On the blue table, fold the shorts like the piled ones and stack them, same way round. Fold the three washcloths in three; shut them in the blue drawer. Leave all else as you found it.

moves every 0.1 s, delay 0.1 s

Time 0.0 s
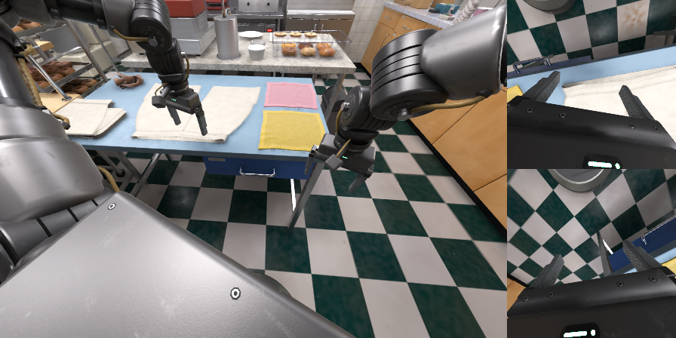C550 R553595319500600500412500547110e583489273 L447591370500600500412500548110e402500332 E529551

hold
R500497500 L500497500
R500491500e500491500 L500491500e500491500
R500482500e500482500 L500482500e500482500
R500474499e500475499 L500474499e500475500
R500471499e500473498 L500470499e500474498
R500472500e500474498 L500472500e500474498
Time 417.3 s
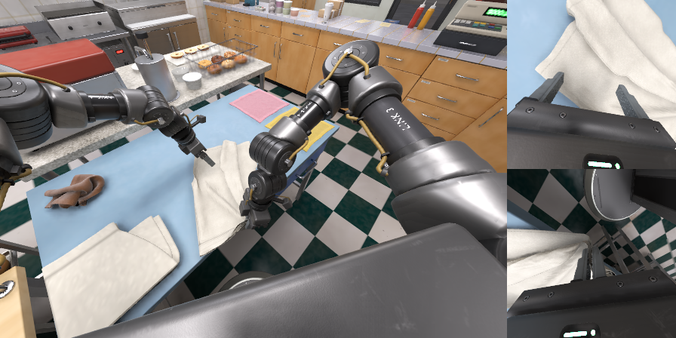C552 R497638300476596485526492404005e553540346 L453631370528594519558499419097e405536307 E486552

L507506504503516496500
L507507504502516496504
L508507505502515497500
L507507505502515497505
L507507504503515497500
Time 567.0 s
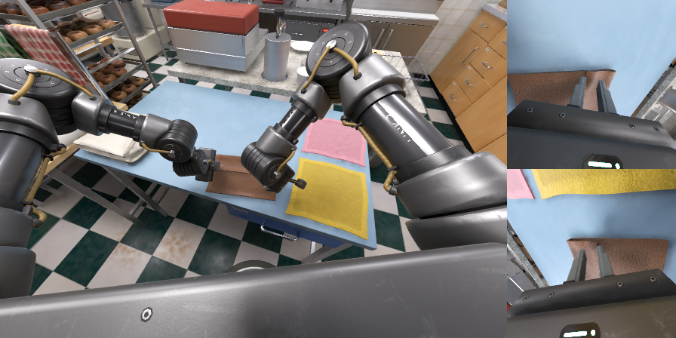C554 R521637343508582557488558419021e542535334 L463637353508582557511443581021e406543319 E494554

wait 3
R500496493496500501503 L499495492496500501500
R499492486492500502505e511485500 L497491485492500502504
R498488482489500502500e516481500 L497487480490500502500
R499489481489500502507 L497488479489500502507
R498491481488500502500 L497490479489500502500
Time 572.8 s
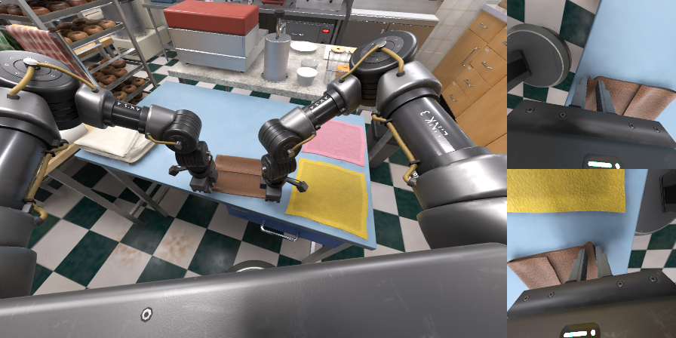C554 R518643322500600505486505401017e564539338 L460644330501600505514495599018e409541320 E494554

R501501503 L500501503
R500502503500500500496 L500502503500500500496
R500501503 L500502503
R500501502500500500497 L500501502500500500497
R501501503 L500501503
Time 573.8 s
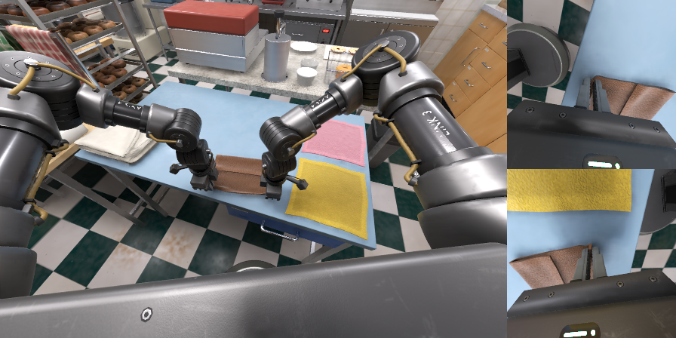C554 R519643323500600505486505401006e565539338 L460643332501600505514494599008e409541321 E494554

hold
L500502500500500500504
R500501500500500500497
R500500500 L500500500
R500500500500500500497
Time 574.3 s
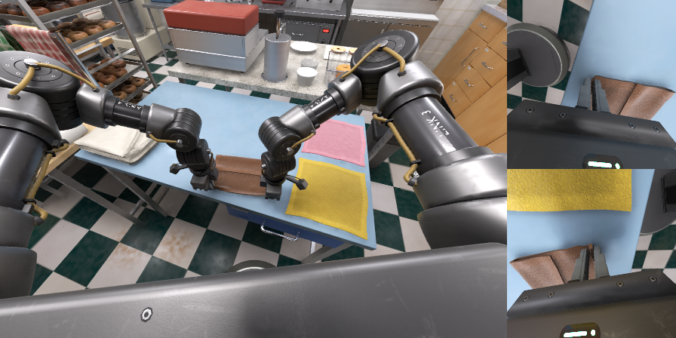C554 R519643323501600505486506401011e564539338 L460643332501600506514494599007e409541320 E494554

hold
hold
hold
R500501501500500500493 L500501501500500500495
R500501502 L500501502
hold
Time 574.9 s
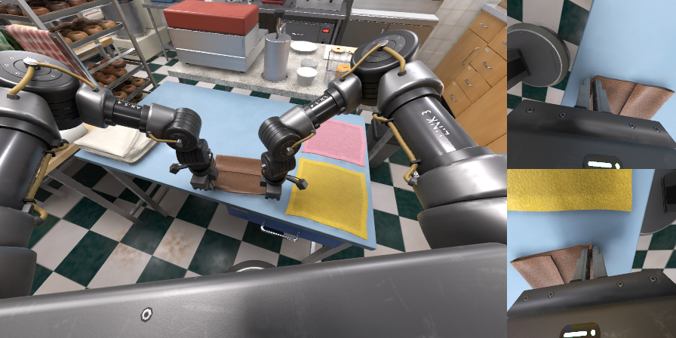C554 R519643324501600506486506401003e564539338 L460643332501600506514494599005e409541320 E494554

hold
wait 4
Le494511499
Le493516499
R500498501 L500498501e491516498
R500491502 L500491503
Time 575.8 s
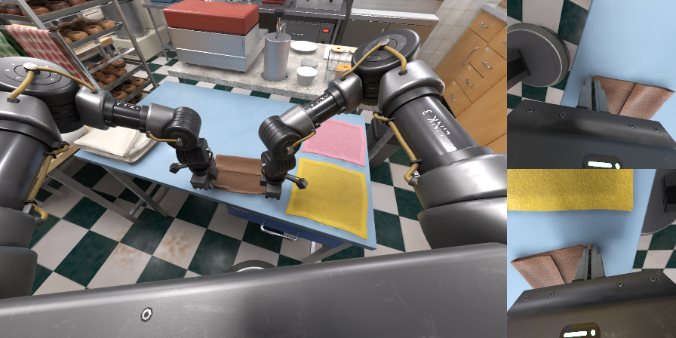C554 R519643324501600506486506401003e564538338 L460643332501600505514494599004e407545320 E494554

R501486503 L501486504
R501480505 L501480505500500501500
R502482505499501500500 L501482505499500501500
R501483508497501501500 L501482508497500501500
R502485510496501501500 L501484510496500501500
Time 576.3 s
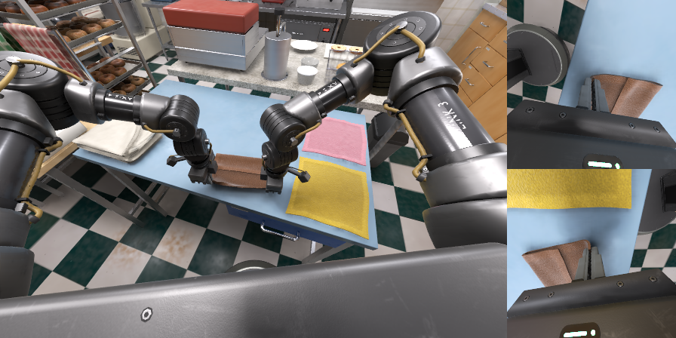C554 R519634326501600505486505401002e568531337 L460634334501600505514495599004e407538320 E494554

R502485512496500501500e510487498 L502485512496499501500
R502486513496500500500 L502486513496500501500
R502488514496500500500 L502488514496500501500
R502491515495500501500 L502492514496500500500
R502493517495500501500 L503493516496500500500
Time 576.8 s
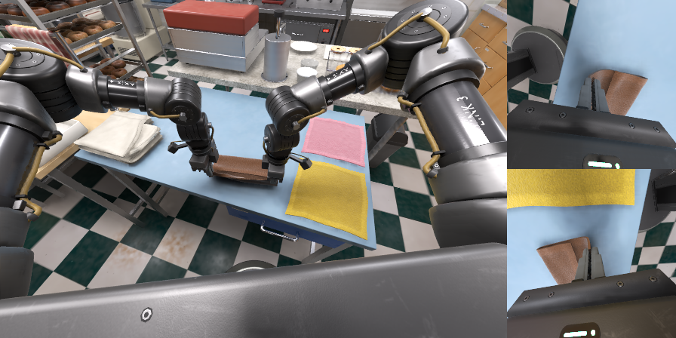C554 R520629332500600498486498401002e573528336 L461629340499600498514503599004e411535320 E494554

R503495517495500501500 L503495517496500501500
R503496518496500500500 L503496518496500501500e519491503
R503496519496500501500 L502497519496500501500e522489503
R502497519496500501500 L502497519496500501500
R503500518496500501500 L503499519495500501500
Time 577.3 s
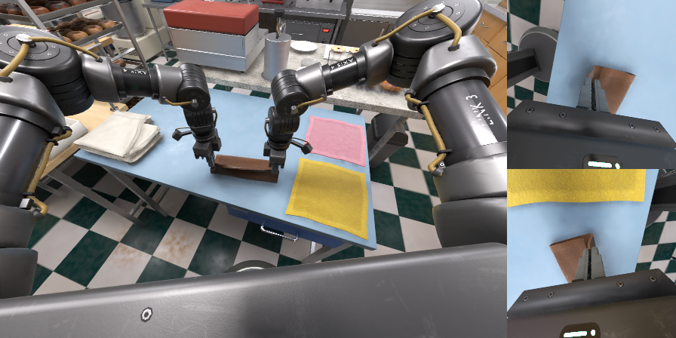C554 R521627341498599490486490402002e575528335 L463627349498600490514510599004e420532322 E494554

R503502518496500500500 L503502518495500501500
R503505517495500500500 L502504518495500501500
R502507517495500500500 L502507517496500501500
R502509516495500501500 L502509516496500501500
R502510515496500501500 L502511515495500501500
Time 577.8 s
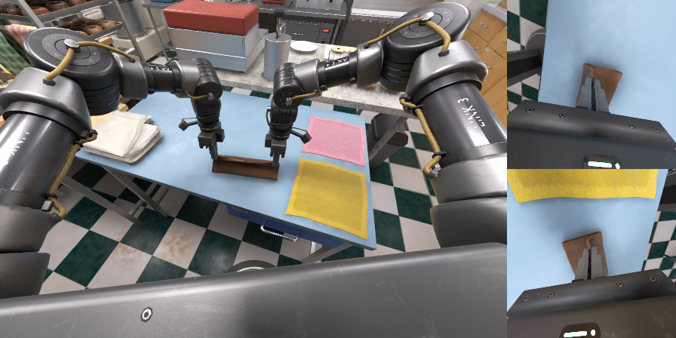C554 R522629349498598482486482403002e572531336 L464629357497598483514518597004e433536324 E494554

R503511513496500501500 L502511513495500501500
R502512512496500500500 L502512512496499501500
R502512510497500500500 L501512510497500501500
R501512509498500500500 L501513509498500500500
R501512507498500501500 L501513507498500500500
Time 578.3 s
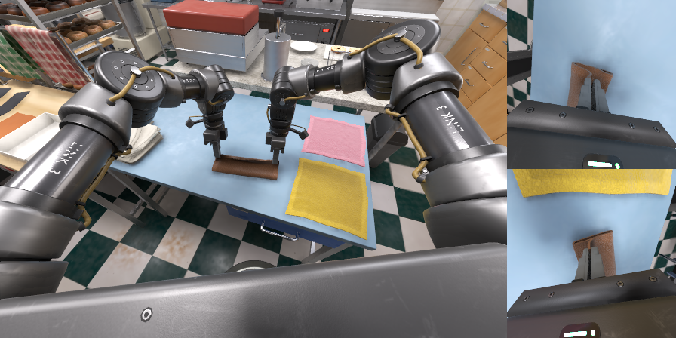C554 R523634355497597476486476404002e568537337 L465634363496597475514525596004e448545324 E494554

R501513507497500501500 L502513506498500500500e522518497
R501511507 L502510505e518515497
L501506503499500500500e509507499
Le503503499
hold
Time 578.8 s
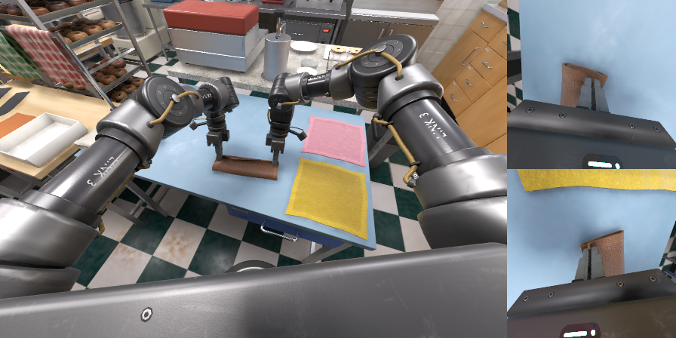C554 R523639358496596473486473405002e566541338 L465639366496596473514527595004e455551323 E494554

hold
R500500500
R500500500499500500500
R500500500500500500510 L499500500500500500510
R500500499502500499507 L499500501501500500506
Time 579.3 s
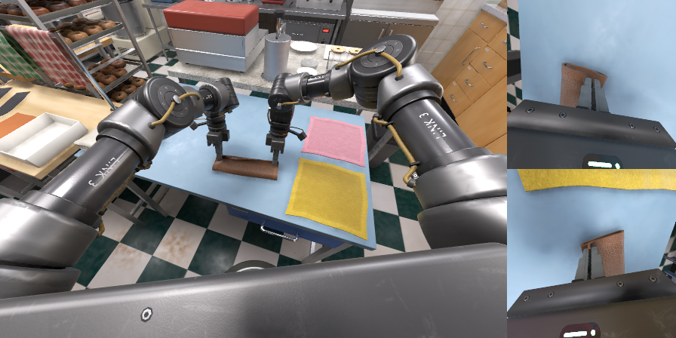C554 R523639358496596473486473405002e565541338 L465639366497596473514527595004e455551323 E494554

R500500500504500499515 L499500502503500500514
R500501502504500499500 L500501503504500500500
R501501503505500499523 L500501504505500500514
R501501505506500499500 L500501505506500499500
R501499507507500499517 L501499507508500499504
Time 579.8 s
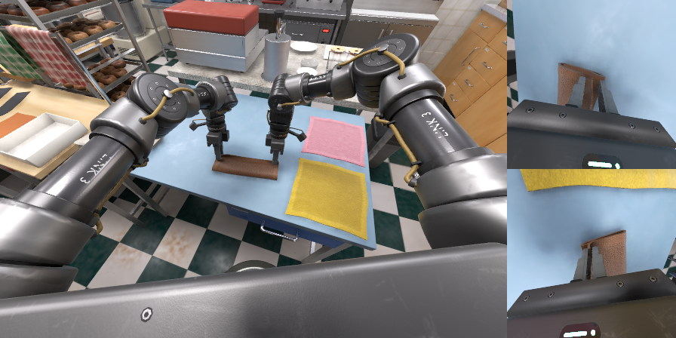C554 R524640359498598480486480403025e567540338 L465640368497598480514521597026e450549324 E494554

R501497508508500499500 L501497509508500499500
R501494508508500499500e503488498 L502494509508500499500
R501488507508500499500e503486498 L501487507508500499500
R501482505507500499500e505482497 L501481505507500499500
R500478501505500499500 L500478501505500499500
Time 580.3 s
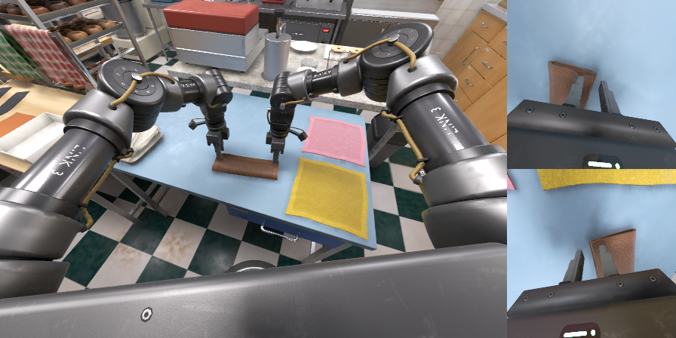C554 R524636363499600492486492401029e569534337 L466636371498600492514508599030e440542324 E494554

R500479497503500499503 L500480497503500499503
R499480495502500500500 L500480495503501499500
R499481494503500500500 L498480494503500499500
R499481493 L498481493502500500500
R499483494502500499500 L499483494502500500500
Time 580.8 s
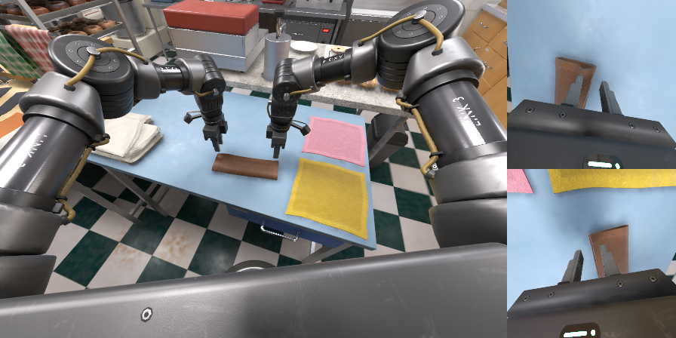C554 R524627361500600498486498401032e572526335 L465626370499600498514502599033e431534323 E494554

R500490496 L500490496
hold
hold
hold
hold
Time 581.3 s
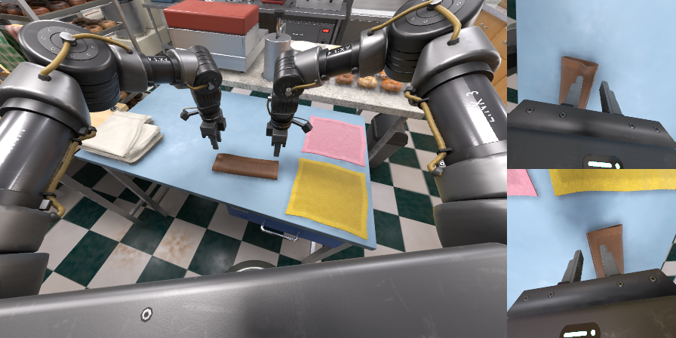C554 R524623360500600499486499401032e572525335 L465623368499600499514501599033e430532323 E494554

B500500495
B501500484
B501500470
B502500457
R503500500 L503500500 B502500445
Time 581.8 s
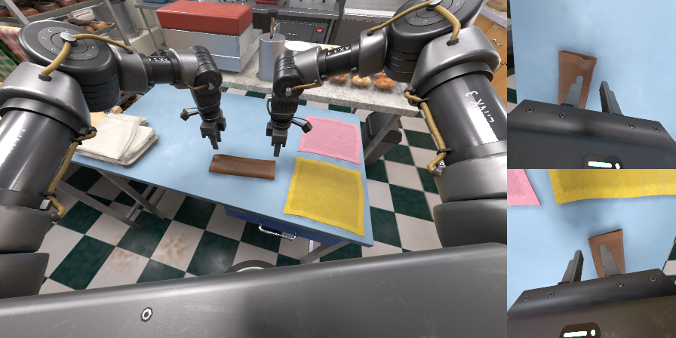C554 R524623360501600499486499401032e575525334 L465623369500600499514501599033e432532324 E494554

L503500500 B502500436
R502500500 B502500429
B503500425
B503500421
B503500420
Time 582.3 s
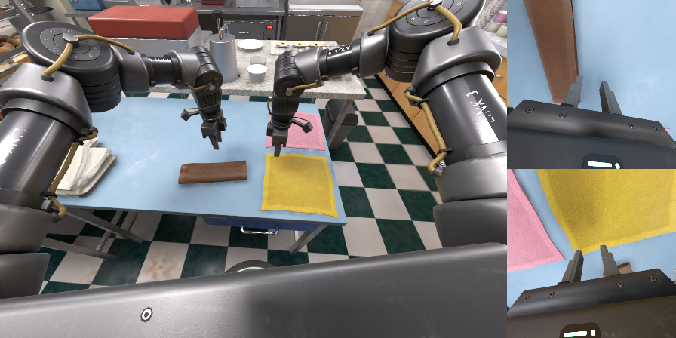C554 R524623360501600499486499401032e576525333 L466623369499600499514501599033e434533325 E494554

R501500499 L501499500 B503500423
B503500427
B503500436
B502500445
R498499500 L498500499 B502500456
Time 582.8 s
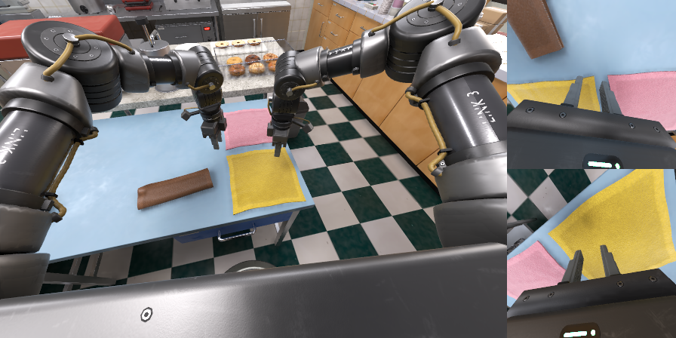C554 R524623360500600499486499401032e574525334 L466623369499600499514501599033e432532324 E494554

B501500467
R498499500 L498500499 B501500481
R498500500 L498500500
R497500500 L497500500
hold
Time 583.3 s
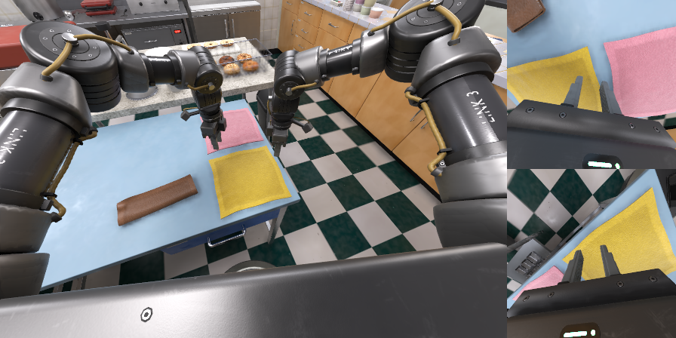C554 R524623360500600499486499401032e572525335 L465623369499600499514501599033e430532323 E494554

hold
hold
hold
R498504507499496500500 L498504498499496500500
R494508515498491500500 L495508497498491500500
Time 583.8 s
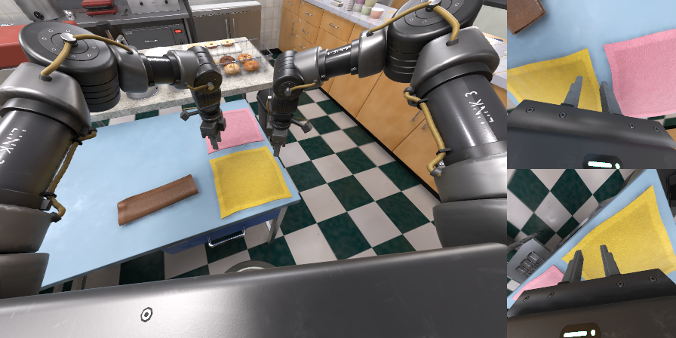C554 R524623360500600499486499401032e571525335 L465623369499600499514501599033e430533323 E494554

R492511520498488500500 L493511496498488500500
R492511521498488500500 L492512497498488499500
R493511521498488500500 L493512495498488499500
R494511520498488500500 L494511495497488500500
R493511520498489500500e475518502 L495510495497489500500
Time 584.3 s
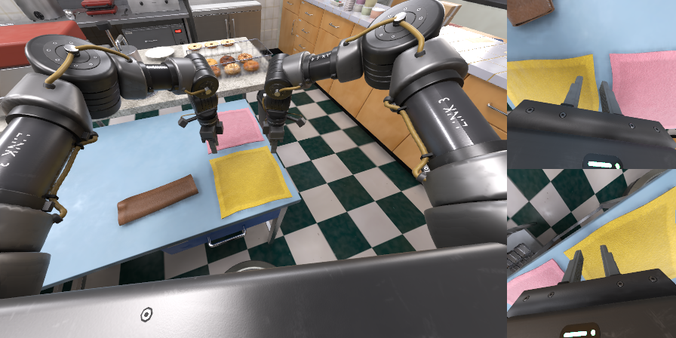C554 R520628370501600495505495400032e561531336 L462628367501600496495504600033e427538323 E494554

R493512520498489500500e476524502 L494511496497489500500
R493512521498489500500e473527501 L493511496498488500500
R493512520498488500500e468525498 L493511496498488500500
R493511520498488500500e462527494 L494511496498488499500
R494510518498489500500 L494510496498489499500
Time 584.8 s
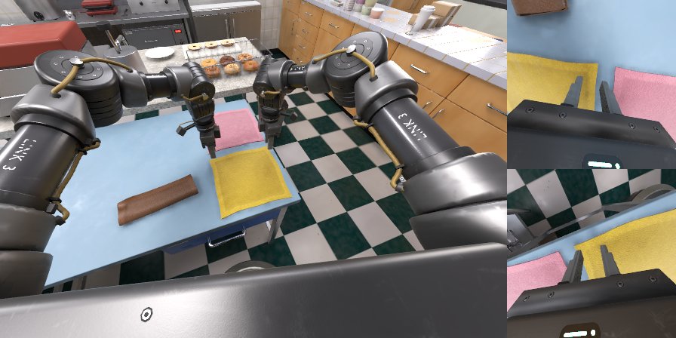C554 R517634379502600491524491403032e546543336 L459634365502600491476509597033e424543324 E494554

R495506512499493500500 L496507497
R498502506 L498503498499497500500
hold
hold
hold
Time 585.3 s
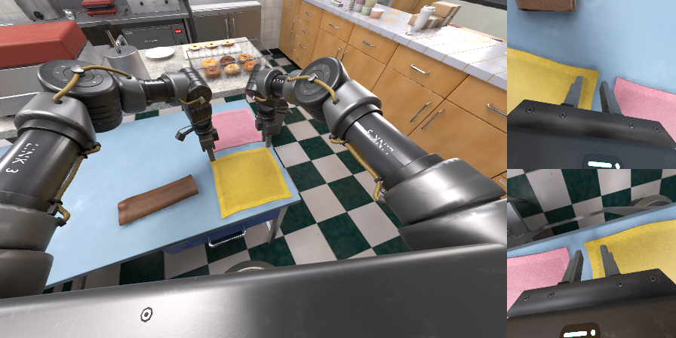C554 R516637383503599490532489406032e539548334 L458636364504599490468511594033e423545324 E494554

hold
R498505500 L498505501
R497510500 L497510501
R497515499500499499500 L497515500
R497514500 L497514501
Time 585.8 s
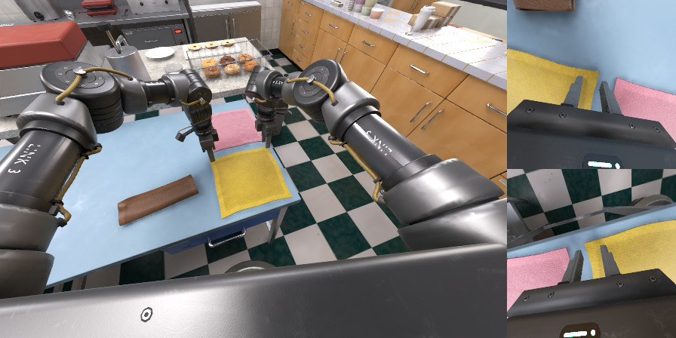C554 R515639384503599490532490406032e537551334 L457639364503599490468511594033e423547324 E494554

R497509500 L498509501501500500500
L499503500
hold
R501499499
hold
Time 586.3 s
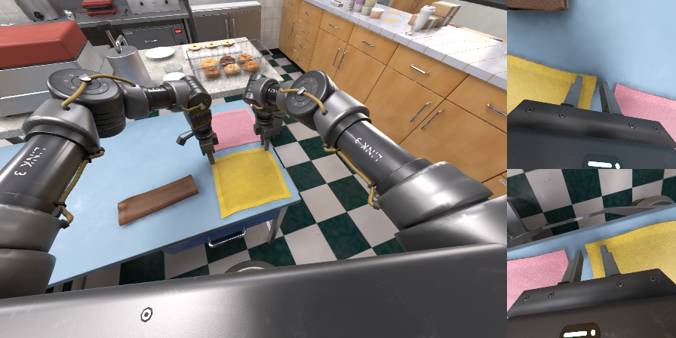C554 R514642383504599490533489406032e535553333 L456642364503600491468510594033e422549324 E494554

hold
hold
R500501500 L500500500
R500502500 L500501500
R500503500 L500503500
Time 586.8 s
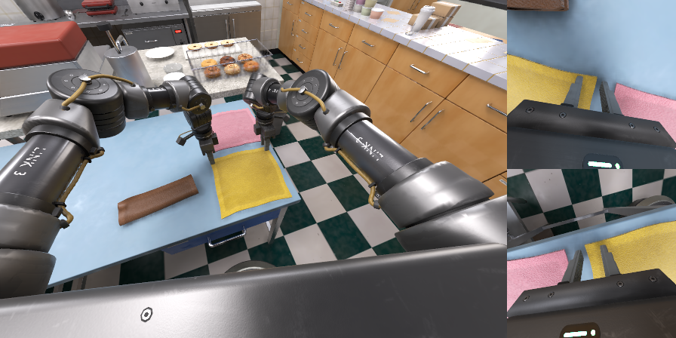C554 R514642383504599490533489406032e536553333 L456642364503600491468510594033e422549324 E494554

R500503500 L500504500
R500503500500501501500 L500504500499500500500
R500503499 L501503500
R501503499 L501503499
R501503499
